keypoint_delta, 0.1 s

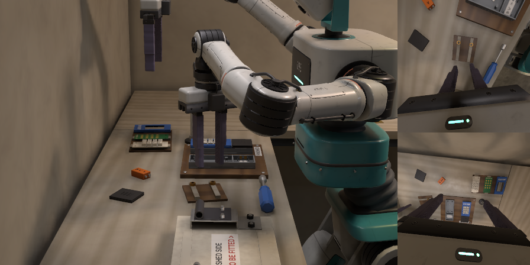R -118 292 1649, 0 100 0, 7 0 100, 128. L 24 459 1343, 0 100 -1, 91 0 42, 38. Base. Camera 560, 0 28 96, 100 0 0

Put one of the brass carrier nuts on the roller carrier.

R500500500 L504500535484500516517500488 B500500500
